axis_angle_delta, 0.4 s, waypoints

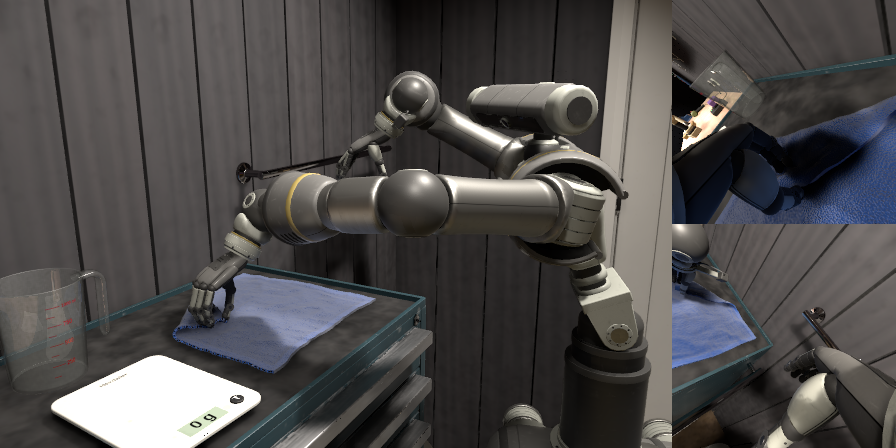R 543 16 1161, 0 0 -100, 100 0 0, 81, tips 13 -10 103, 18 89 104, 3 90 105, -11 90 102, -24 88 86. L 736 358 978, 0 0 -100, -68 -73 0, 23, tips 13 -20 104, 18 -56 105, 4 -57 105, -10 -56 102, -23 -58 92. Camera 308 1177 1353, 24 -94 -23, -97 -24 -2

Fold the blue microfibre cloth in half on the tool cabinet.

right position: 0.0 0.0 0.0
left position: 0.4 0.5 0.0; rotation: -0.99 0.14 -0.01 0.1; gripper: 1.2; thumb: 0.0 -0.5 0.1; index: 0.0 0.8 0.0; middle: 0.0 0.7 0.1; ring: 0.0 0.8 0.0; little: 0.0 0.8 0.0
